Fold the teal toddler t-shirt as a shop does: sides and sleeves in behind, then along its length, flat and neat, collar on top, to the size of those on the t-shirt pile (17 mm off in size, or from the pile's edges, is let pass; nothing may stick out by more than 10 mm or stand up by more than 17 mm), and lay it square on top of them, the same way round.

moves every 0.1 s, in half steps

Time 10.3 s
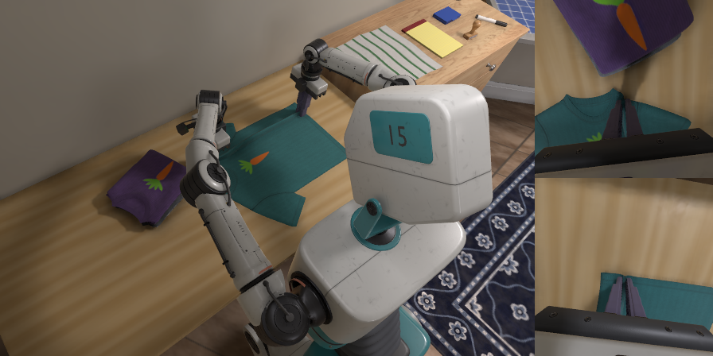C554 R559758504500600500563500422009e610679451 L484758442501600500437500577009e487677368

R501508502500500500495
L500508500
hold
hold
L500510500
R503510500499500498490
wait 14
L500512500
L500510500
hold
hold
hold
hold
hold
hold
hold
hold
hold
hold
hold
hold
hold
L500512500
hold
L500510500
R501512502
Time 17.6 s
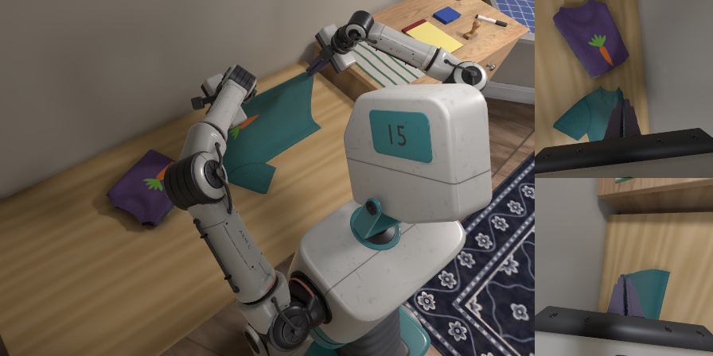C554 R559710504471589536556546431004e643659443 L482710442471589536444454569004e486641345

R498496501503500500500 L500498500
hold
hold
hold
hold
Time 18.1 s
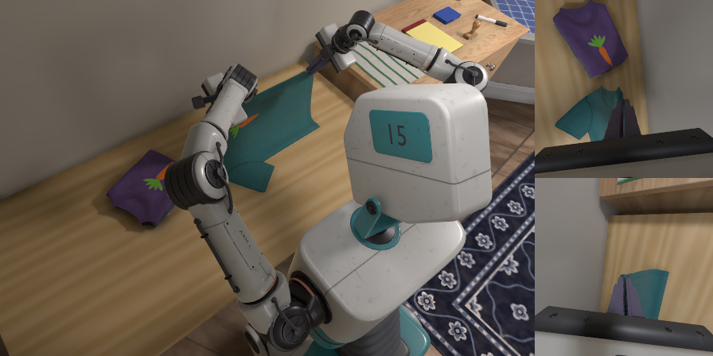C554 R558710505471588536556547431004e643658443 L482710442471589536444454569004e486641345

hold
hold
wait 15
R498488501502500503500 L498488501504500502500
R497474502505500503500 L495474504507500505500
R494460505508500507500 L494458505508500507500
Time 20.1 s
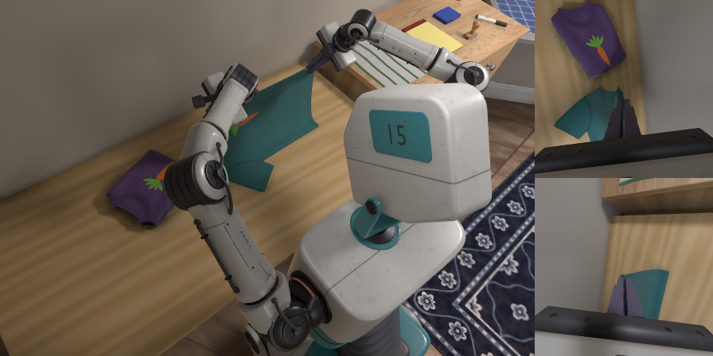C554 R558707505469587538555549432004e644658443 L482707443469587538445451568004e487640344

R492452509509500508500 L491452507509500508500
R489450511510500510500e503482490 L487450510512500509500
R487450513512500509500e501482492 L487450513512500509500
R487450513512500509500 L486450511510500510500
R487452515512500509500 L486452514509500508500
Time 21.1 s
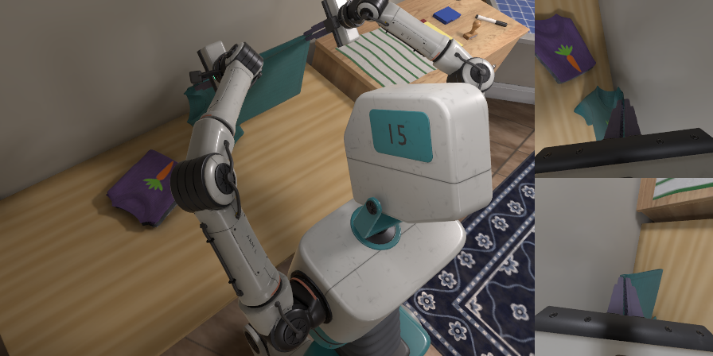C554 R551681512457573552546568443004e642653440 L475681450457573554454431557004e491634339

R482458522512500509500 L482458522509498508500
R480458526511500507500 L479458524511500507500
R478460527509500508500 L479460524511500507500
R479464524509502508500 L479466524509500508500
R483470524509502505500 L480468523508500507500
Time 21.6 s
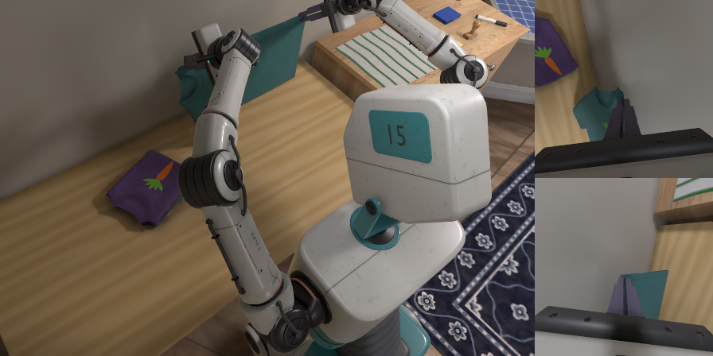C554 R545670518452565559541576449004e637651440 L469670456452565559459424550004e493634342

R485476520507500505500 L484476518507500505500
R488482514505500503500 L488484514505500503500
R495490507 L495490507502500503500
R498496501501500502500 L498496501
hold
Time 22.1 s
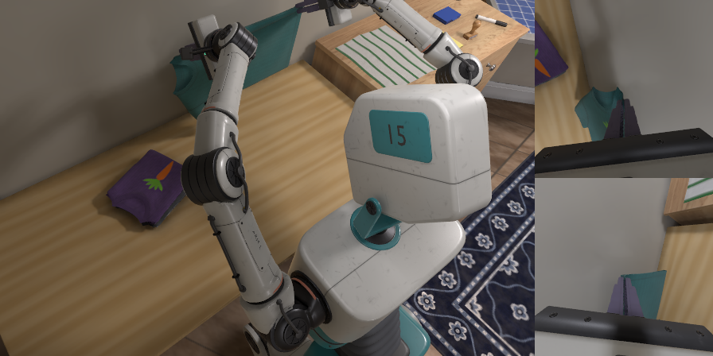C554 R543666521450562561539579452004e634651441 L467666459450561561461421548004e494635343

hold
hold
hold
hold
hold
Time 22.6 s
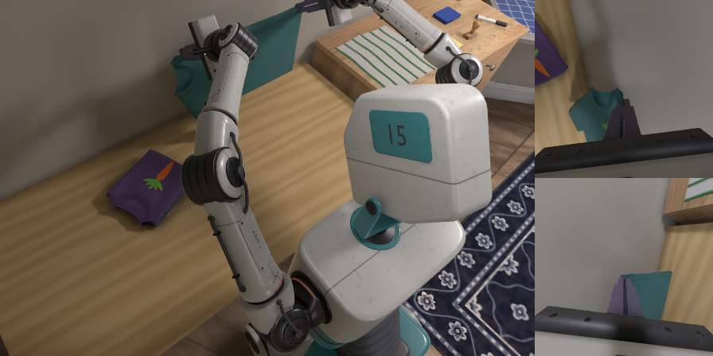C554 R543666521450562561539579452004e634651441 L467666459450561561461421548004e494635343

hold
hold
hold
hold
hold
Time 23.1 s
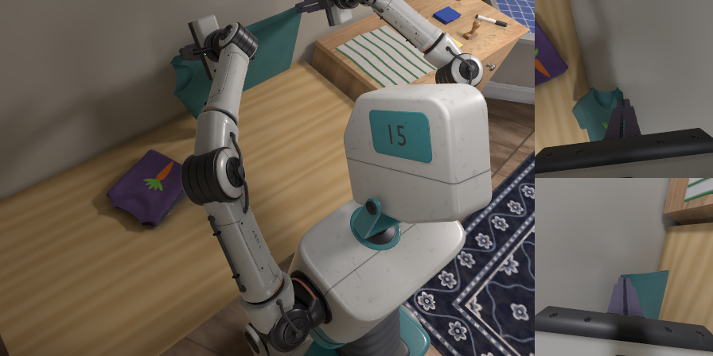C554 R543666521450562561539579452004e634651441 L467666459450561561461421548004e494635343

hold
hold
hold
hold
hold
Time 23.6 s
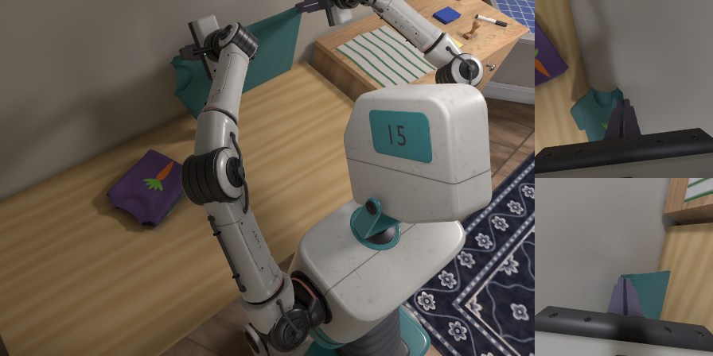C554 R543666521450562561539579452004e634651441 L467666459450561561461421548004e494635343

hold
R505508493 L505508491499500498500
R512518483499500498500e522496496 L512516483
R517524474498500497500 L517524474496500498500
R521530466495500497500 L520530464495498497500
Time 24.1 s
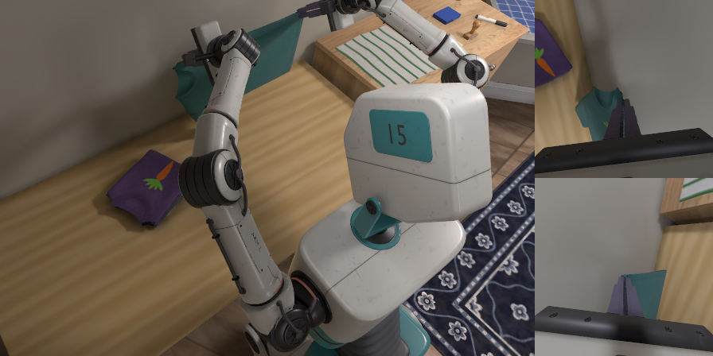C554 R545670518451563560539578451004e639651440 L469670456451563561461422549004e493633340

R523536464493500495500 L522536463493498495500
R523536464493500495500 L523536464493500495500
R521536466493500495500 L521536466493500495500
R521536466493500495500 L521536466493500495500
R521538466493500495500 L520538464493500495500
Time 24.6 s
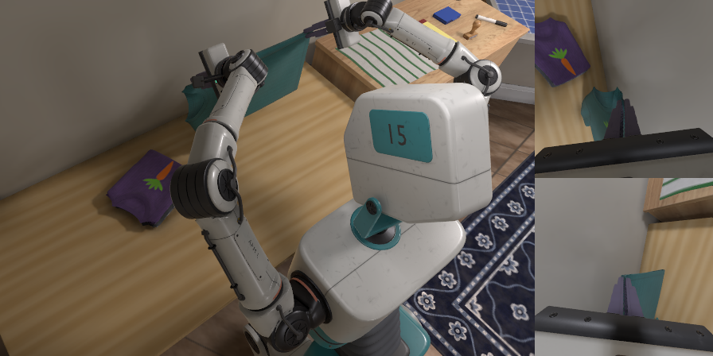C554 R551679509454568557543573447004e647653439 L475679446454568557457427553004e491631334

R521538466493500495500 L520538464493500495500e498492481
R521538466493500495500 L521536466492500493500
R521538466493500495500 L521538466492500493500e486504488
R520540467492500493500 L520540467493500495500e477512490
R520540467492500493500e518506494 L520540467493500495500e481508492
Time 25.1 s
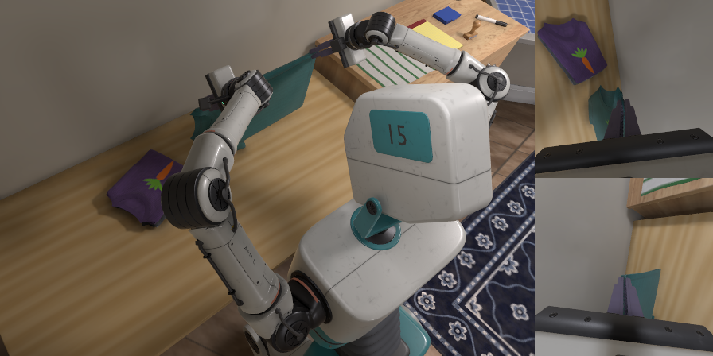C554 R556689500457573553546569443004e654657438 L480689437457573553454432557004e488631330

R521538466493500495500e521506494 L521538466493498495500
R521538466493500495500 L521538466493500495500
R520540467493500495500 L520540467493500495500
R520540467492500493500 L518540468492500493500
R521540468492500493500 L520538467491500495500
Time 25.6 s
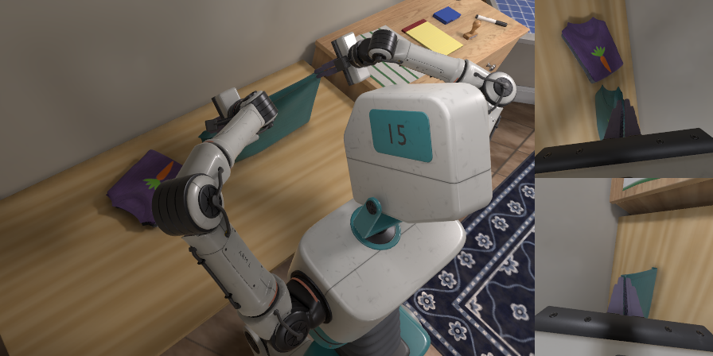C554 R562701490461578548549562439004e660660437 L486701428461578548450438561004e485631327

R520540467493500495500 L521540466491500495500
R520540467493500495500e515528503 L520540467493500495500
R521538468492500493500 L520540467493500495500
R521540468492500493500 L520540467493500495500
R521540468492500493500 L520540467492500493500
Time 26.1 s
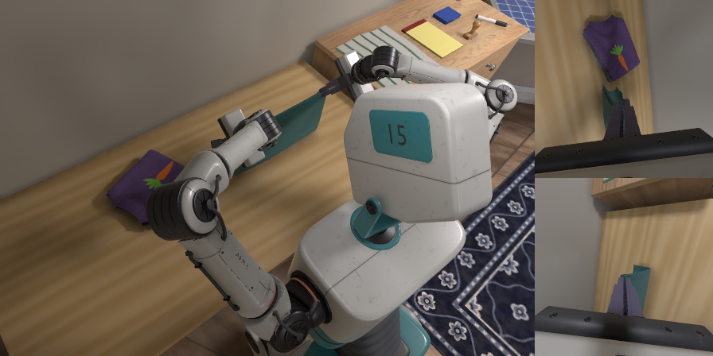C554 R568711481465583543552556435004e664666437 L492711418465583543448444564004e483632326

R521542468492500493500 L520540467492500493500
R520542467493500495500 L521540468493500495500
R520540467493500495500 L519540470493500495500e502500503
R521538468492500493500 L518540468492500493500
R521540468491500495500 L520540467491500495500
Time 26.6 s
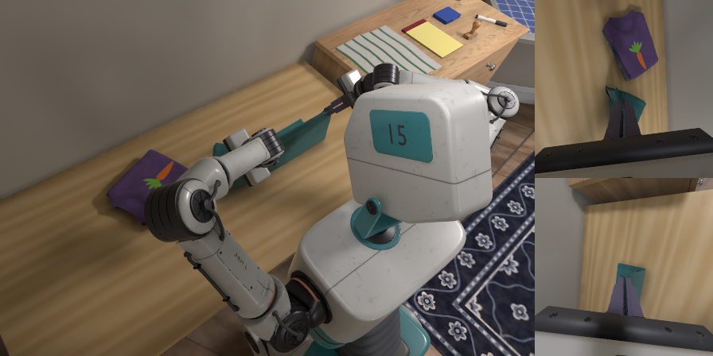C554 R573722472469587538555549432004e668670436 L497722410470587538445451568004e482633326

R520542467491500495500 L520542467492500493500
R520542467491500492500 L521542468492500493500
R518542468491500492500 L518542468489498493500
R519542470491500492500 L518542468489500493500
R521542468489500493500 L520540467492500493500
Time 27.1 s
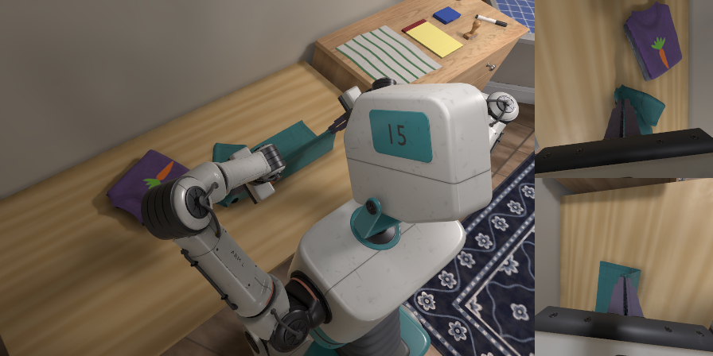C554 R579734464475592531558540429004e670675436 L503734401475592530442461571004e481635328

R520540467489500493500 L520540467492500493500e499506508
R520540467492500493500 L520540467491500492500e501506512
R520540467492500493500e506520501 L520540467489500493500e495510514
R520538467491500492500e506524501 L521540466492500493500e494512515
R524538466488500491500 L523538464491500492500e495510514
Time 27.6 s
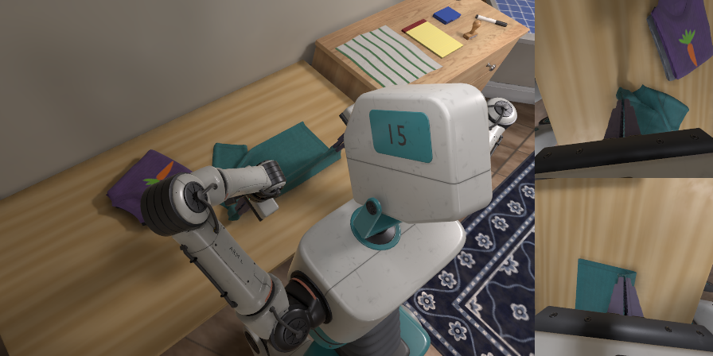C554 R584745454481595524560530426004e672680436 L508745392481595523440470574004e480637331

R523536464489500493500 L523534464491500492500e497510512
R524534463491500492500 L524534463489500493500
R526532462491500492500 L523532461489500493500
R524526463491500492500 L523526464492500493500
R524520466492500493500 L524520466493500495500
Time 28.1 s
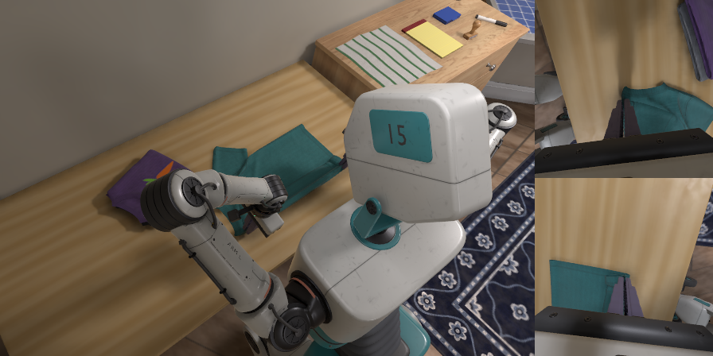C554 R591754444488598515562519424004e674683435 L515754382487598515438480576004e479640334

R519512472493500495500 L519514472493500495500
R515508480 L514508482495500497500
L507504489
R503502498499500498500
hold
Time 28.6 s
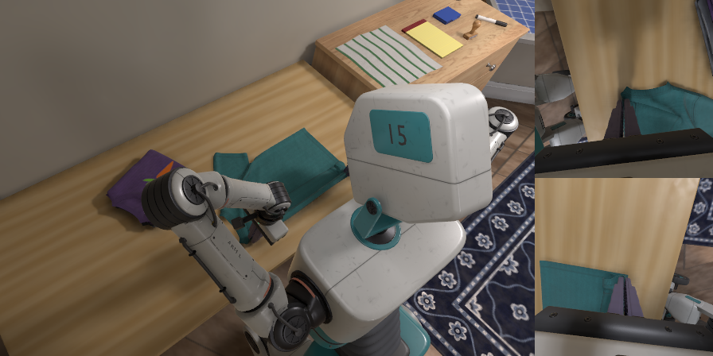C554 R594756440490599512562516423004e676685433 L518756377490599512438484577004e479641336

hold
hold
hold
R500500497500500500529 L502498499500500500528
R502498493 L503496495
R505496493 L503496495
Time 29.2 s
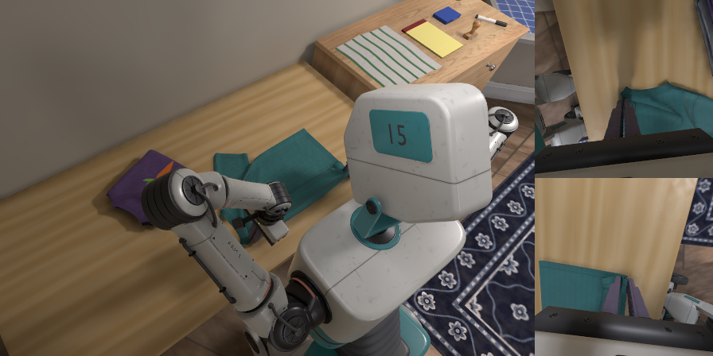C554 R595756439490599512562516423027e676685433 L519755377490599512438484577004e479640335

R503496495 L503498495499500498500
L502498496
hold
hold
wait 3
R502482496497498500507 L502482499499500498508
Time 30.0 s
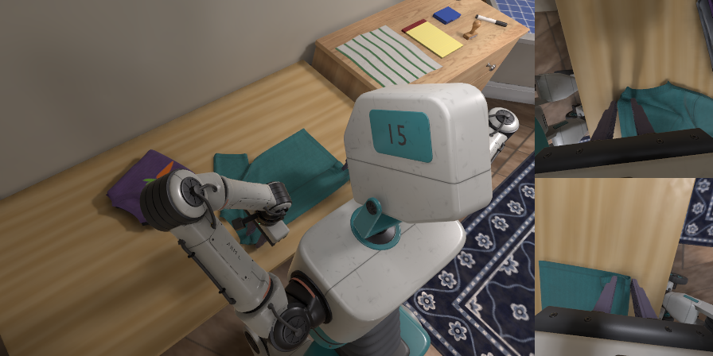C554 R595755439490599512562516423033e676685433 L519755376490599512438485577032e478640335

R505464493496498498500 L505464496498500497500
R505448493495500497500 L505450496496500495500
R505442496493500495500 L502442499495500497500e492488461
R500442503493500495500 L499442506495500497500e495490468
R497446510493500495500 L499448511495500497500e494498479
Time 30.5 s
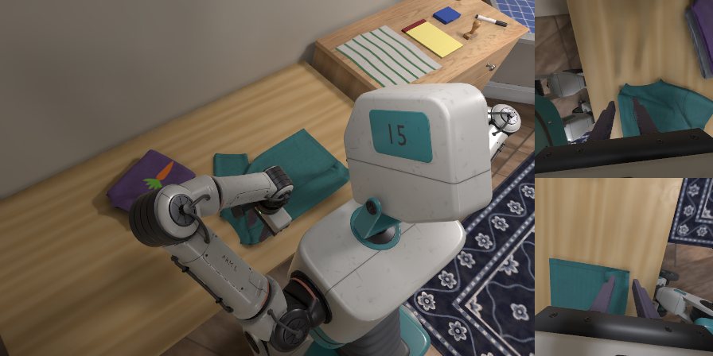C554 R596742438493600507563510423040e675681433 L520742376494599508437490577040e476638325

R490452520493500495500 L494454525493500495500e494504492
R485456530493500495500 L490456539493500495500
R478460540496500495500 L485460550495500497500
R474464548496500495500 L483464559495500497500
R472470552495500497500 L481472566495500497500
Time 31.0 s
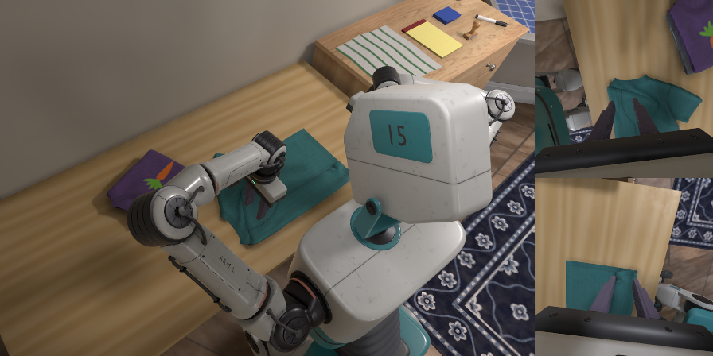C554 R592731445497600503563504423040e667673438 L517731385498600504437496577040e475640328

R471478553496500498500 L481478566496500498500
R475486543499500498500e464476513 L484484554499500498500
R482490532500500497500 L488490540499500498500
R491494517 L493496521
L498500507
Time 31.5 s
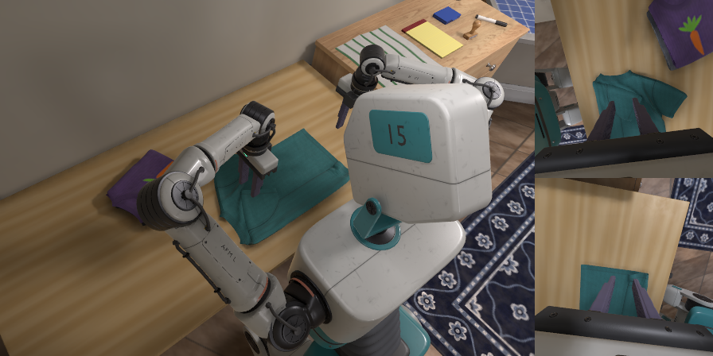C554 R585726457500600499564499423040e658668441 L513726400500600500437500578040e477643336

hold
R500500500
R497500502500500500495 L500500503500500500494
R490500510 L491500517
R481502518 L481502538e509506521
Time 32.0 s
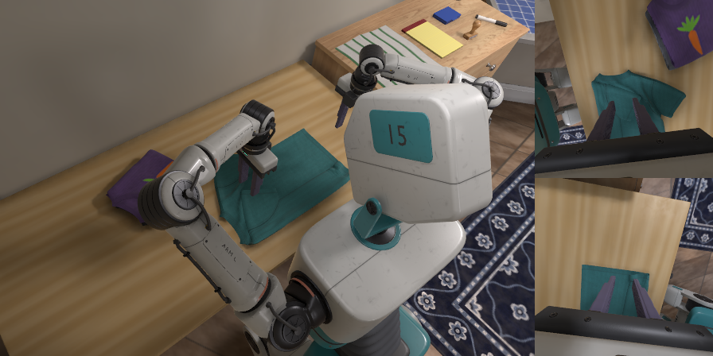C554 R585726457500600500564500423040e657667442 L512726400500600500437500578040e477643337

R471506525 L473504557
R466508532 L469508570
R465510533501502502500 L466510573
R465512533 L467514572
R466514532 L471514566
